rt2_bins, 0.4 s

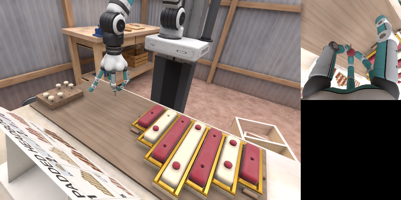R 525 -6 145, 0 -1 -100, 27 96 -1, 19, tips 0 -18 146, 90 -29 145, 11 15 146, -10 14 146, -95 -31 143. Base. Camera 961 424 474, -73 -41 -54, -54 84 9

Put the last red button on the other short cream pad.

0 106 203 128 128 127 150 247 128 128 128 128 128 128 128 128 128 128 128 128 128 128 128 128 128 128
